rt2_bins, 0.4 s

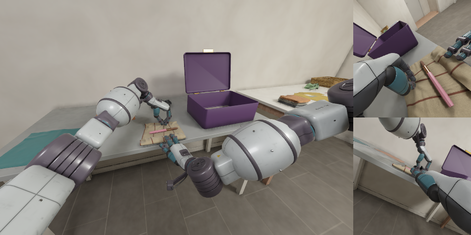R 695 -128 750, 45 11 -89, 89 -2 45, 35, tips 73 128 92, 38 177 120, 6 189 126. L 951 -133 822, 1 -2 -100, 1 100 -2, 0, tips 22 -54 150, 29 -71 153, 6 -67 151. Base. Head -16 28. Camera 277 -25 1214, 85 -24 -47, -28 -96 0

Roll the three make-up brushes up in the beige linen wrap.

0 128 128 128 128 128 128 184 128 128 128 128 128 128 128 128 128 136 128 129 128 128 128 255 128 128 128 128 128 128 128 129 128 128 128 128 128 128
